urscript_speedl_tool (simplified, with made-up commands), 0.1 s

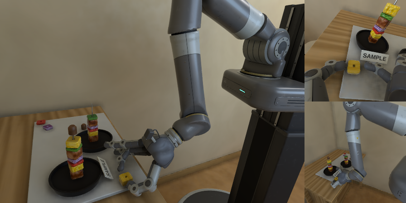R -58 415 453, -75 56 -33, -50 -16 85, 47, tips 0 -36 158, 30 121 160, 0 34 160, -30 124 157. Base. Camera 443, 2 35 94, 100 -7 0

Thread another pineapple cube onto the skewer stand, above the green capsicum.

speedl(in_tool([0.000, 0.000, 0.000, 0.00, 0.00, 0.00]), a=5)
rq_move(180)
set_thumb([0.000, 0.042, 0.000])
set_index([0.000, 0.000, 0.000])
set_middle([0.000, -0.040, 0.001])
set_ring([0.000, 0.000, 0.000])
set_base([0.000, 0.000, 0.00])
